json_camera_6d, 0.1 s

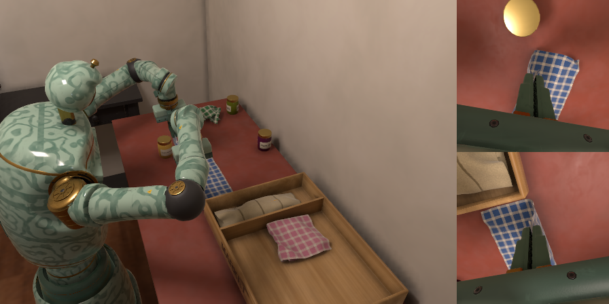R -101 76 1176, 7 79 61, -93 26 -24, 2. L -197 -68 1369, 7 79 61, 93 -26 24, 2. Base. Camera 906, -1 -80 -60
{"right": {"position": [-0.101, 0.076, 1.176], "rotation": [0.353, 0.552, -0.755, -0.933, 0.265, -0.243], "gripper": 0.002}, "left": {"position": [-0.197, -0.068, 1.369], "rotation": [-0.350, -0.553, 0.756, 0.934, -0.264, 0.240], "gripper": 0.002}, "base": [0.000, 0.000, 0.000]}

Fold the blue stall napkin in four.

{"right": {"position": [-0.127, 0.096, 1.178], "rotation": [0.354, 0.551, -0.756, -0.935, 0.225, -0.274], "gripper": 0.003}, "left": {"position": [-0.223, -0.049, 1.371], "rotation": [-0.350, -0.555, 0.755, 0.937, -0.219, 0.273], "gripper": 0.003}, "base": [0.000, 0.000, 0.000]}
